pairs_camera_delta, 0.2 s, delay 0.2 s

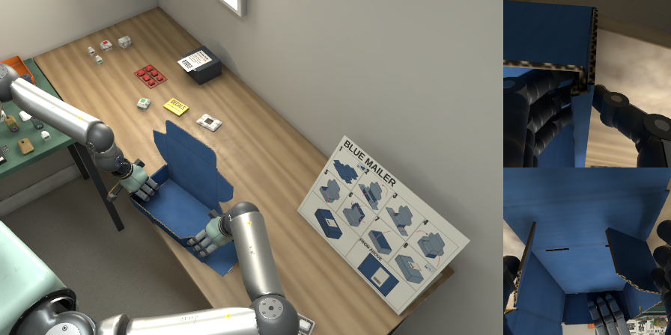R -117 193 1288, -38 26 89, -65 60 -45, 117, tips 0 -69 145, 23 65 147, 0 66 147, -23 66 146. L -337 70 1405, 23 41 88, -74 -51 43, 3, tips 0 9 142, 23 -12 146, 0 -11 146, -23 -11 146. Base. Camera 1200, 0 -60 -80

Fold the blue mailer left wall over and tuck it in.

R: position x=-16 y=-14 z=+11 rotation rx=+0.0 ry=-0.3 rz=-0.4 grip=-8 thumb thumb_x=+0 thumb_y=+2 thumb_z=+0 index index_x=+0 index_y=-5 index_z=+0 middle middle_x=+0 middle_y=-5 middle_z=+0 ring ring_x=+0 ring_y=-1 ring_z=+0 | L: position x=+0 y=+5 z=+6 rotation rx=+1.0 ry=-1.6 rz=+0.2 grip=-3 thumb thumb_x=+0 thumb_y=-24 thumb_z=-14 index index_x=+0 index_y=+14 index_z=-6 middle middle_x=+0 middle_y=+15 middle_z=-7 ring ring_x=+0 ring_y=+16 ring_z=-7 | base forward=+0 left=+0 turn_left=+0.0
